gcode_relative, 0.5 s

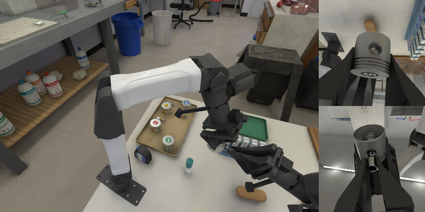R 260 -11 205, 12 97 21, -99 14 -8, 15. L 267 43 214, -4 -50 -86, 99 -13 3, 51. Camera -89 42 651, 63 37 -68, 51 -86 0

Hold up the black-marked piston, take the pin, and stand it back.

T1 G91 G1 X-0.8 Y-3.7 Z6.0 A-2.3 B-0.2 C-0.9 S29.6
T2 G91 G1 X0.0 Y-2.1 Z0.7 A-0.6 B0.0 C-0.2 S41.2
